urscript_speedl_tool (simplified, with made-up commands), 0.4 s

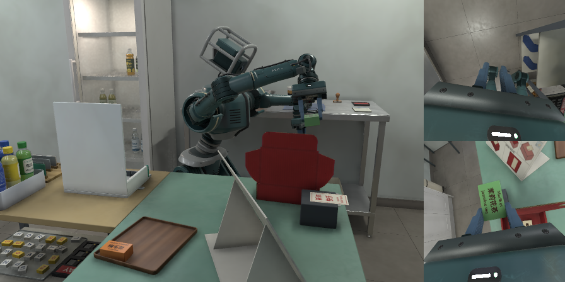R 326 240 1174, -4 77 -64, -96 15 24, 45. L 439 470 1710, 12 99 -9, -59 0 -80, 25. Base. Camera 559, 0 26 96, 100 1 0

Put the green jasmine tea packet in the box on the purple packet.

right: speedl(in_tool([-0.222, -0.110, 0.014, -0.07, 0.02, 0.03]), a=5)
right: rq_move(158)
left: speedl(in_tool([0.000, 0.000, 0.000, 0.00, 0.00, 0.00]), a=5)
left: rq_move(197)
set_base([0.000, 0.000, 0.000])
